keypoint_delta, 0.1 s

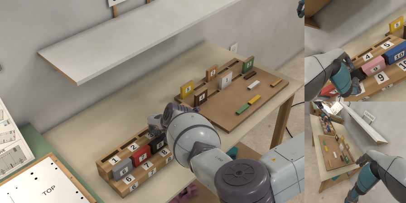R 740 743 1473, 0 100 0, -99 0 13, 119, tips 21 -14 152, 30 130 154, 6 130 155. L -29 976 927, -1 100 3, 68 3 -73, 17, tips 24 -32 133, 25 -84 135, 9 -54 92. Base. Camera 1824, -4 64 77, 100 7 0

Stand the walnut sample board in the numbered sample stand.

R500500500t500500500i500500500 L500489500503501497497501503t500500500i499500499m500500501
